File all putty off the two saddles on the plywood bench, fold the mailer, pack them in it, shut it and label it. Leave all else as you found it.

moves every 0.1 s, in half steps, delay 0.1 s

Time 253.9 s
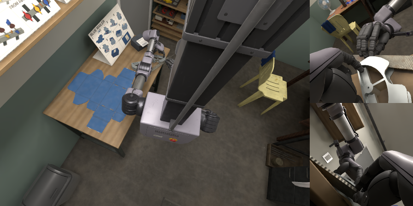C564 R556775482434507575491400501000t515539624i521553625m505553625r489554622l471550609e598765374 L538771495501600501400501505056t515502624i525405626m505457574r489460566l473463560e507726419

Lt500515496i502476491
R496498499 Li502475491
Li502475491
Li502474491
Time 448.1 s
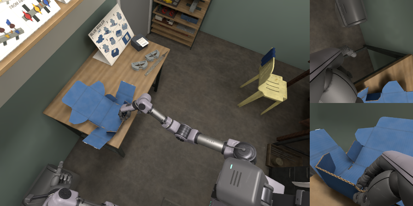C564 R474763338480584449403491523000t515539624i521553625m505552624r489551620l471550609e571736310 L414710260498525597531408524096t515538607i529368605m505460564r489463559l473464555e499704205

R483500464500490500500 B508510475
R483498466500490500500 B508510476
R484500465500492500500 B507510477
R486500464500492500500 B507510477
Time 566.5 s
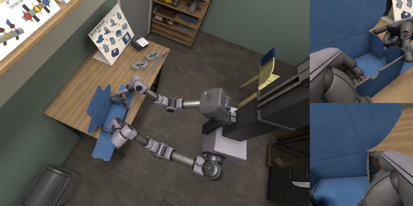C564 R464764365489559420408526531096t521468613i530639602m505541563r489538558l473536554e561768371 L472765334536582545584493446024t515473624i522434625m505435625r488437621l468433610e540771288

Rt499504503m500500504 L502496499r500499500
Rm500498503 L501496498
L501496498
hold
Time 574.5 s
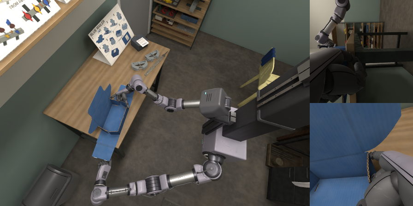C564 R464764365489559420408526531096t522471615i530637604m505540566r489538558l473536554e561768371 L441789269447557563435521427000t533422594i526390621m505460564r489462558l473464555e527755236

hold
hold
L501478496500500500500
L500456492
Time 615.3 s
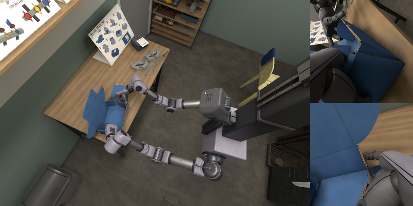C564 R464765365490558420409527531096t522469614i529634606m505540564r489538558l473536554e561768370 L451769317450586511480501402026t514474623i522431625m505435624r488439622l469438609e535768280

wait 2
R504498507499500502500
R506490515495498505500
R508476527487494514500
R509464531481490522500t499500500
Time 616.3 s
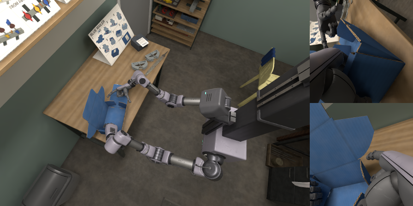C564 R465756371487543411403513520096t520469614i529634606m505540564r489538558l473536554e564770381 L451769317450586511480501402026t514474623i522431625m505435625r488439622l469439609e535768280

R496494495489496511500
hold
hold
hold
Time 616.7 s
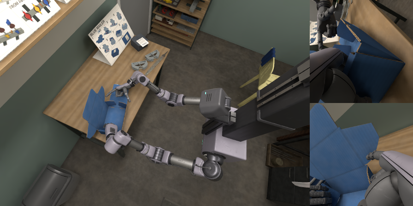C564 R464754370487534407401506516096t519469614i529634606m505540564r489538558l473536554e565770384 L451769317450586511480501402026t514474623i522431625m505435625r488439622l469439609e535768280

hold
hold
R503502497
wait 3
Ri500499501
Rt499504503i499492507m500500501r500500501
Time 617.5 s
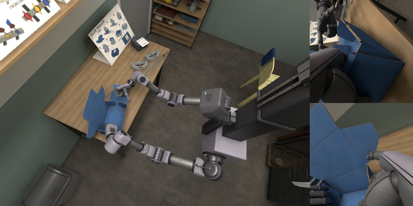C564 R464754370487534407401506516096t519469614i529634606m505540564r489538558l473536554e565770384 L451769317450586511480501402026t514474623i522431625m505435625r488439622l469439609e535768280

Rt498511506i498482514m500501505r500500503l500500501
R504502499t496515507i497476516m500501506r500501505l500500503
Rt496511504i497478511m500502507r500502506l500501504
Rm500502505l500501504
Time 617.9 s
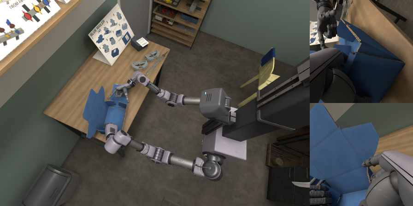C564 R464754370487534407401506516080t517482621i527613621m505541569r489538562l473536556e565770384 L451769317450586511480501402026t514474623i522431625m505435625r488439622l469439609e535768280

Rm500502504r500501503l500501503
Rt500502501i500499501
hold
hold
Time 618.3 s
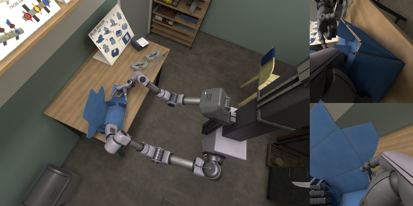C564 R464754370487534407401506516072t515488623i526605624m505543574r489540566l473537560e565770384 L451769317450586511480501402026t514474623i522431625m505435625r488439622l469439609e535768280

hold
R492504494
R484506488 Lt505465485m500511495
R481508485
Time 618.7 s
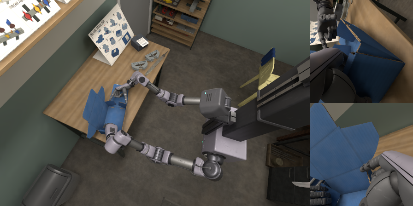C564 R463754369487534407401506516071t515488623i526605625m505543574r489540566l473537560e565770383 L451769317450586511480501402026t514474623i522431625m505435624r488439622l469439609e535768280

R481510485
R489512489
R498514494
R503516497
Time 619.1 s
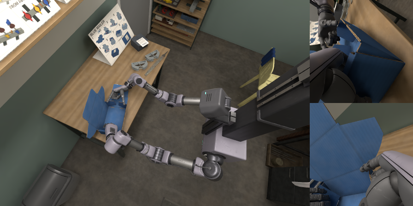C564 R459756366487534407401506515071t515488623i526605625m505543574r489540566l473537560e563767381 L451769317450586511480501402026t514474623i522431625m505435624r488439622l469439609e535768280

R503514497
R502512499
R502512499
R504512499
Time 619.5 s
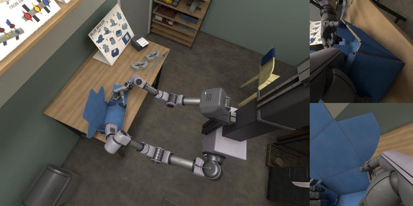C564 R459758366487534407401506516072t517487623i526605625m505543574r489540566l473537560e563768381 L451769317450586511480501402026t514474623i522431625m505435624r488439622l469439609e535768280

R504514499t497501500
Rt496501500
Rt494502500
hold
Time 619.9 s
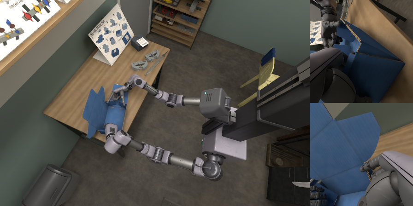C564 R459759366487534407401506516073t519486623i526605625m505543574r489540566l473537560e563768381 L451769317450586511480501402026t514474623i522431625m505435624r488439622l469439609e535768280

Rt493503501
Rt493503501
Rt495506502i500498501
R505514496t497508501i500495501
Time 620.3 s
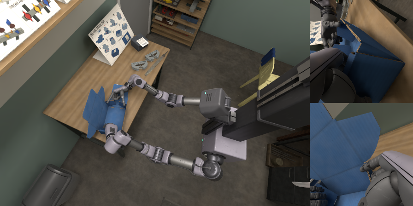C564 R459759366487534407401506516072t518487623i526605625m505543574r489540566l473537560e563768381 L451769317450586511480501402026t514474623i522431625m505435624r488439622l469439609e535768280

R505516496t497511502i499492501
R504518499t497511501i499490501
R504518499t496512500i499489500
Rt496506501i500497501
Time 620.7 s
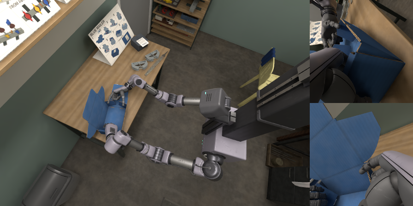C564 R459759366487534407401505516061t519494624i525598625m505543574r489540566l473537560e563768381 L451769317450586511480501402025t514474623i522431625m505435624r488439622l469439609e535768280

Rt496509501i500493501m500500499r500500499l500500499
Rt496514501i499486501m500500497r500500497l500500497
hold
Rm500500497r500500497l500500497
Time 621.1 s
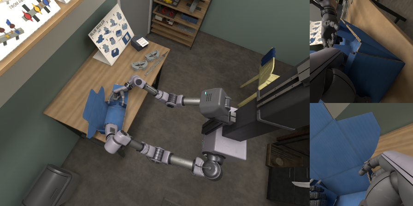C564 R459759366487534407401505516052t520501624i525592626m505543572r489540564l473537558e563768381 L451769317450586511480501402025t515474623i522431625m505435624r488439622l469439609e535768280

Rt495512500i499490500m500500497r500500497l500500498
Rt495513500i499492500m500500497l500500498
Rt495509500i500497500m500500497r500500497l500500498 L503516495t503473491i498520494m500508497
Rt494505500i500502500m500500497l500501498 L503512495t501490498i499507499m500503499
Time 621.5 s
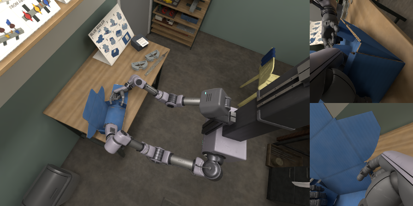C564 R459759366487534407401506516040t521506625i523579626m505544569r489540561l473537555e563769381 L451769317450586511480501402025t514474623i522431625m505435624r488439622l469439609e535768280

Rt494504500i501504500r500501499 L503508495t500501500i500499500m500499500
Rt494503500i501505500m500500499r500502500l500501500 L503506495498500499500r500499500l500499500
Rt494503500m500500501r500501502l500500502 L503504495m500499500r500498500l500498500
Rt494500500i500506500m500500503 Lt500500499i500501500r500498500
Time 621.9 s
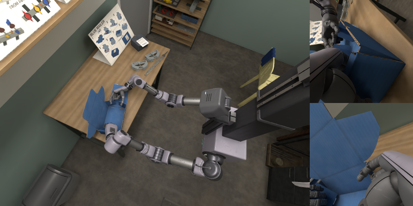C564 R459759367487535407401506516038t521508625i523579626m505544567r488541559l473539554e563769381 L451769317451586511480501402031t515476624i523428626m505433625r488439622l469438609e535768280

Rt495499500r500499503l500500502 L501504498t500502500i500499500m500498500r500497500l499497500
Rm500500503l500500502 Lt500504500i500498500m500496500r500496500l499496500
Rm500500503r500500502
Rt494499500i500505500r500500502l500499502 Lt500502500
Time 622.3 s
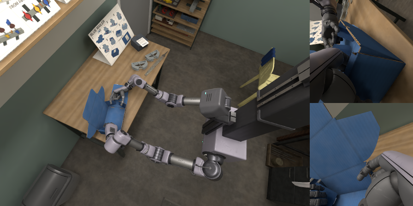C564 R459759367487535407401505516039t521508625i524581626m505543569r489540562l473538556e563768381 L451769317451586510480500402036t514479623i523425626m505430625r488435622l468434609e534767280

Lm500501500
Rm500501502
Ri501505499
Rt495507499i500498499 Li500501499
Rt495511499i500494499m500500501
R501516498t495516499i499490499m500500498r500500497l500500498
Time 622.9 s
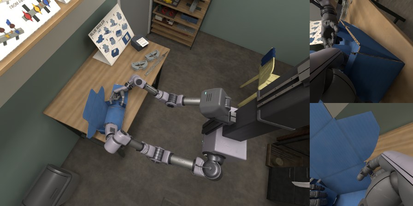C564 R459759367487535407401506516039t521508625i523580626m505543571r489540564l473537558e563768381 L451769317451586510480500402037t514480623i523425625m505430625r488434622l468433609e535767280

Rt496516498i499487498m500500497 Li500502500
R503516497t496510499m500500497l500500498 L503502497
R503516497t496502500i500498500m500500497r500500497l500500498 Li500503500
Rt495498500i501505501m500500497l500500498 Lm500501499
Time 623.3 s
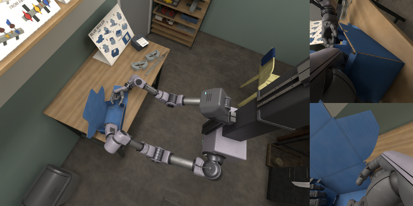C564 R459760366487535407401506516016t521524623i522567624m505544569r489540561l473537556e563768381 L451769317451586510480500402038t514480623i523425625m505430625r488434622l468433609e535767280

Rt494496500i501507501r500501498l500501498
Rt494496500i501507501 Li500503500
R503516497t494496501i501507501m500500501r500501501l500501500
Rt494496501m500500502r500500502l500500501
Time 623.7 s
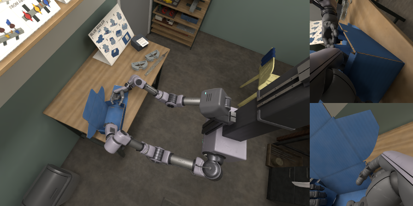C564 R459760366487535407401506516020t521521624i522569625m505544566r488541559l473538554e563769381 L451769317451586510480500402037t514480623i523425625m505430624r488434622l468433609e535767280

Ri501507501m500500503r500499503l500500502 Li500503500
R503516497t494496500m500500503r500499503l500500502
Rm500500503l500500502 Li500503500
Rt494496500m500500503r500500502l500500502
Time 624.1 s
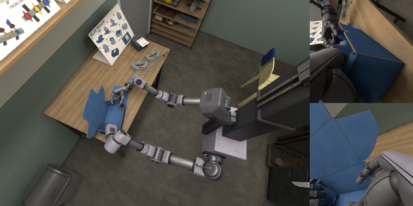C564 R459760367487535407401506516023t521520625i523572625m505543569r489540562l473538555e563769381 L451769317451586510480500402037t514480623i523426626m505430624r488434622l468433609e535767280

hold
Rm500500502
Rr500500501l500499501
R503518495498500494500m500501502 Li500503499
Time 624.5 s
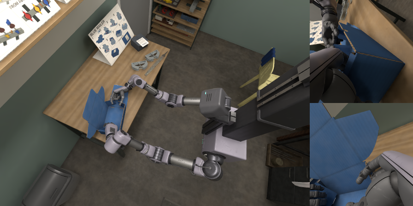C564 R459760367487535407401506516024t521519625i523572625m505543571r489540564l473538557e563769381 L451769317451586511480500402037t514480623i523426626m505430624r488434622l468433609e535767280

R503518495497500490500i501505500
R503520495497500488500
R503522495498500486500
hold
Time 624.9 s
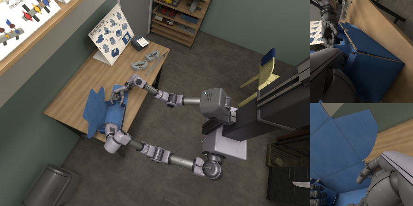C564 R459759367488534407402510516026t519517625i523572625m505543571r489540564l473537558e563768381 L451769317451586510480500402036t514480623i523426625m505430624r488434622l468433609e535767280

hold
hold
R505526496497500490500t497506499i500499500
R507526496496500487500t498511498i500494499 Li500503500
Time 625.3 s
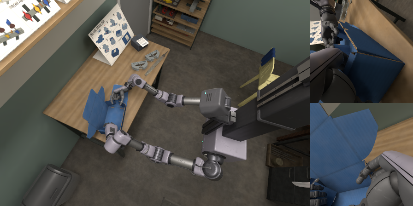C564 R459759367489535407402512516027t518516625i523572625m505543572r489540564l473537558e563767380 L451769317451586510480500402036t514480623i523426625m505430624r488434622l468433609e535767280

R511526495496498487500t498516498i499489498m500500497r500500497l500500498
R513528494496498487500
R511524495496500487500t498504500i500499500r500500497l500500498
R509522495497500488500t497498500i501505501m500500497r500500497l500500498
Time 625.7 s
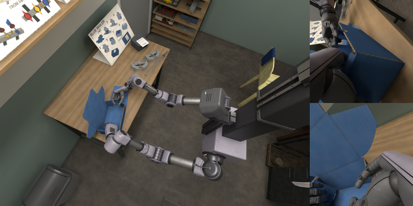C564 R461760366491535407403517516008t519529623i522561623m505544570r489541562l473537556e562767381 L451769317451586510480500402036t514480623i523426625m505430624r488434622l468433609e535768280

Rt497495501i501507502m500500497l500500498
Rt497495501i501508502r500501498l500501498
R505524496t497496500m500500501r500501500l500501499
Rt497497500i501506501r500500502l500501501
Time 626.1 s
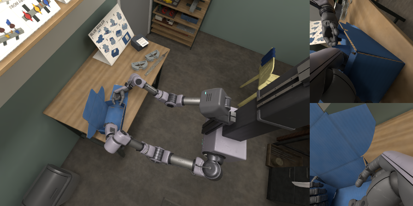C564 R461760367491535407403519516015t518525624i522565625m505544567r488541559l473538554e562767380 L451769317451586510480500402036t514480623i523426625m505430624r488434622l468433609e535767280

Rt497497500i501506501m500500503r500499503l500500502
Rm500500503r500499503l500500502
Ri501506500l500500502
Rm500500502r500500502 Li500502500
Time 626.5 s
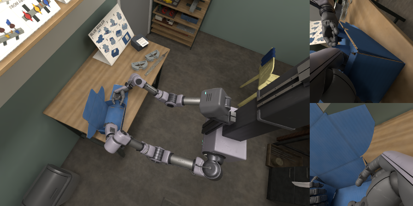C564 R461760367491535407403519516018t519522624i522567625m505543569r489540562l473538556e563767381 L451769317451586510480500402036t514480623i523426625m505430624r488434622l468433609e535767280

R504522493497498497500t496499500m500500502l500499502
R503516495498498507500
R501512498498496515500m500501502r500500501
R501508496500496521500t495499500i500505501
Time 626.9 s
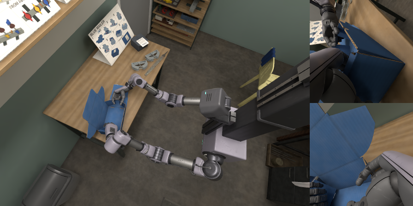C564 R461760367490535407402514516020t521521624i522569625m505543571r489540564l473538558e563768381 L451769317451586511480500402036t514480623i523426626m505430624r488434622l468433609e535767280

R503506497502500520500
R506506498502502520500t495497500i500502501m500500502r500500502l500500501
R506508498502500520500t494497500
R504510499499500513500t493496500l500500501
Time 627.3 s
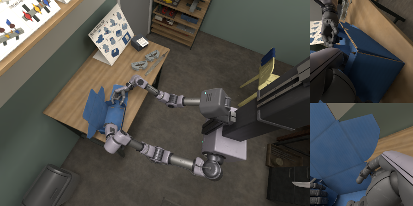C564 R461759367485534407401499516022t521522624i523573626m505544573r489540565l473537559e565771381 L451769317451586510480500402037t514480623i523426626m505430624r488434622l468433609e535767280

hold
Rt491495501
Rt490495501
R503512497501502502500t487494500i500501500
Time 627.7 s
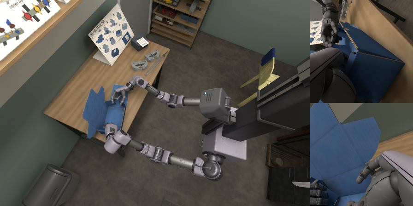C564 R461759367484534407401496516023t521520625i523574626m505543574r489540566l473537559e566772381 L451769317451586510480500402037t514480623i523426626m505430624r488434622l468433609e535767280

R505512496499504504500t486490499i500505500 Li500503499
R506514498500506506500t486486498i501508500
R502516499500504506500t487481497i501510500
R501518498t487479497i501511500
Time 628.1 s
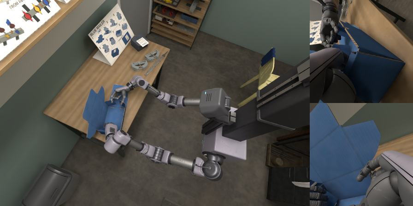C564 R460757368480533408402493519033t517514625i523580626m505543574r489540566l473537559e567773381 L451769317451586510480500402036t514480623i523426625m505430624r488434622l468433609e535767280

R501518496t487481496
R501520496t487487496 Li500502500
R499512496499500504500
R494500502t505504502i500497500 Lt501495500i500502500m500499501r500496499l499496500
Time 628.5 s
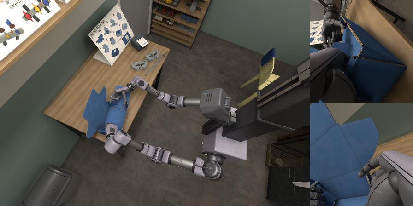C564 R460760367480533408402493519058t505494621i524589626m505543574r489540566l473537559e566774381 L452769317451587510480500402036t514480623i523427625m505430624r488434622l468433609e535768280

R493498504501500504500t509517504i499489500m500500498r500500498l500500498 Lt502485498i499507499m500501500r500499499l500499500
R494498502t509525504i499482499m500500497r500500497 Lt502478495i499511498m500504499
R496500499t505504501i500505500m500500499r500499500l500500499 Lt501486497i499508498m500503499l500501500
R496498501t502496500i501511500m500500502r500500502l500500502 Lt501493499i499507499m500503500r500502500l500502500
